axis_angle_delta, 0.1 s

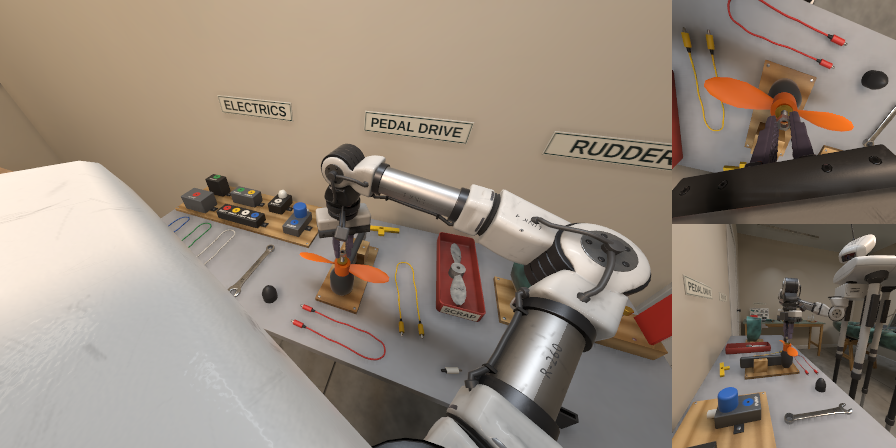R 546 318 172, 1 -1 -100, -79 61 -1, 16. Base. Camera 233 57 601, 57 51 -64, 67 -74 0

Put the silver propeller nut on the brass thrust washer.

position: 0.0 0.0 -0.5; gripper: 1.1
base: 0.0 0.0 0.0
